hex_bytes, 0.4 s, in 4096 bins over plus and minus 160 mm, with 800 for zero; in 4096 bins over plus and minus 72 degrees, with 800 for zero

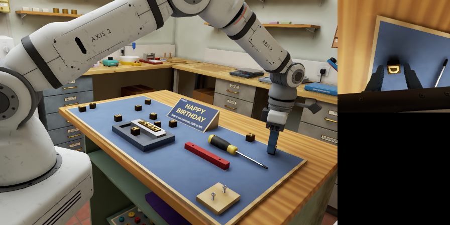R 335 327 654, 0 100 -1, -50 0 -86, 40. Base. Camera 360, 2 33 94, 100 -5 0

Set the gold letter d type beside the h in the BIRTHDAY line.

8027FB808800800800D00800800800
